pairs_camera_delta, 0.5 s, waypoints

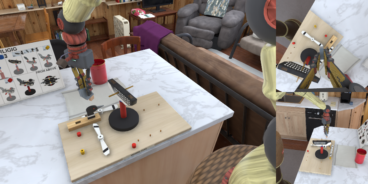R -208 -6 771, 1 79 61, -91 -25 34, 11. Base. Camera 692, -2 -80 -60

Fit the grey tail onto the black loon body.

position x=+91 y=-55 z=-43 rotation rx=-0.7 ry=-27.4 rz=-21.2 grip=-10 | base forward=+0 left=+0 turn_left=+0.0
